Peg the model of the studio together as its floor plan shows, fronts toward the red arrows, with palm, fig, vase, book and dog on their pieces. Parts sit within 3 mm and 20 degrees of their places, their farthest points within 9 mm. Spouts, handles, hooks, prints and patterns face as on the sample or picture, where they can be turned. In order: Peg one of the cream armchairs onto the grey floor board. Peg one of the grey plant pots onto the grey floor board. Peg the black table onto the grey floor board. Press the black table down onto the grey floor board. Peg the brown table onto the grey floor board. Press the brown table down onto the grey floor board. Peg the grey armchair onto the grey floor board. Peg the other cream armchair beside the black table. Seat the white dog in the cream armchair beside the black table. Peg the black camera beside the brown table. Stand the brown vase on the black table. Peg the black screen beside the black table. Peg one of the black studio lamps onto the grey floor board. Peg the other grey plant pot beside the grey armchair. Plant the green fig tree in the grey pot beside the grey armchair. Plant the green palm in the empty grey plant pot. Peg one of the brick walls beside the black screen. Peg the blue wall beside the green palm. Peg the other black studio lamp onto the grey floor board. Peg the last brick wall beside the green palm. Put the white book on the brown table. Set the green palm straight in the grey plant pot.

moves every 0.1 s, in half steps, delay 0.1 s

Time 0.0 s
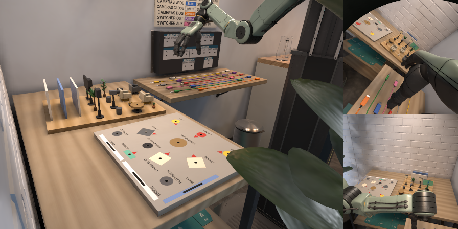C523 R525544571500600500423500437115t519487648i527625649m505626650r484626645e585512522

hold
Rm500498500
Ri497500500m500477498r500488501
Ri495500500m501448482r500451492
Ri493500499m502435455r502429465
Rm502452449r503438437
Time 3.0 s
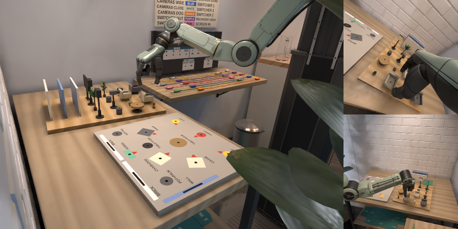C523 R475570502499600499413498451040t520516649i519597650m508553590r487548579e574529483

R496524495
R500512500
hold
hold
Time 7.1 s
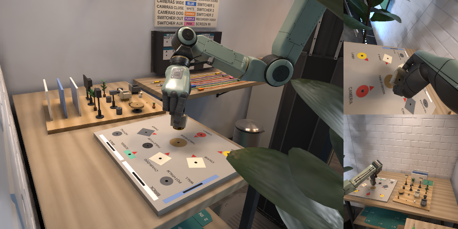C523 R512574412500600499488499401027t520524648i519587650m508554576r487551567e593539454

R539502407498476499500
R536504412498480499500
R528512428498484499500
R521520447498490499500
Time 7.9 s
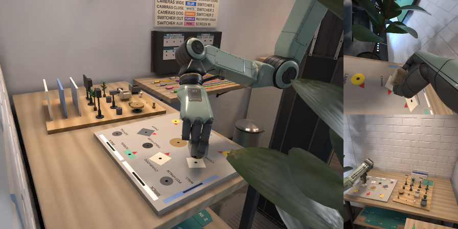C523 R523581387501600499509499400027t520524648i519587650m508554576r487551567e593539448

R500502500
hold
hold
R499502502
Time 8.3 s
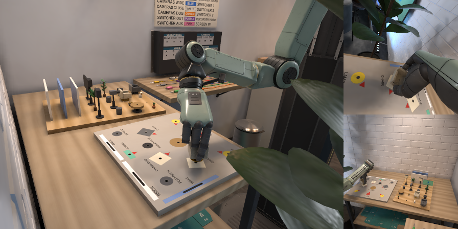C523 R523582387500600499509499400027t520524648i519587650m508554576r487551567e594539449

R499506502498498499500
R499510502
R499512502
R500514500
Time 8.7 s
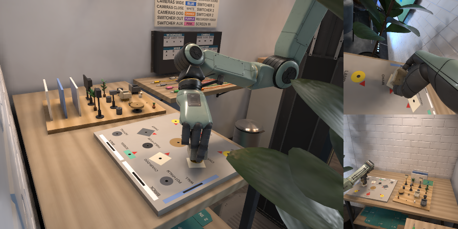C523 R523584388501600498510498400027t520524648i519587650m508554576r487551567e594539449

R500514500
R500516500
R502514501
R502512501
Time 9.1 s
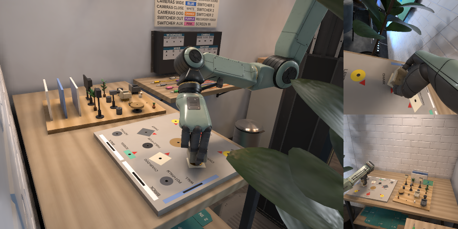C523 R523586387501600498509498400027t520524648i519587650m508554576r487551567e594539449

hold
R500510500501500498500
R500512500
hold
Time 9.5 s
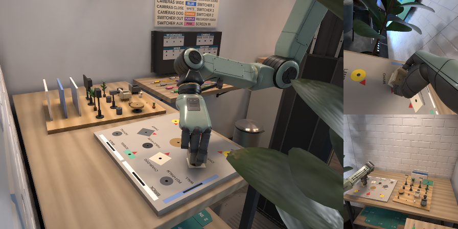C523 R523586387501600498509498400027t519524648i519586649m508554576r486552567e594539449

hold
Rt500517497r500501500
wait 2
R502508501t500509499i501491499
R502504501t501500500i500499500r500499500
R500502500t500499500i500501500
R500500500
R502498501t500499500i500501500
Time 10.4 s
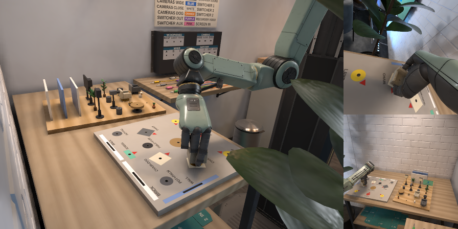C523 R523586387502600498509498400030t519522648i519588650m508554576r487551567e594539449

R502494501
R500480500t500495500i500504500m500500501r500500501
R499462502t500494500i500508500m500499506r500498506
R499440502m500498509r500497507
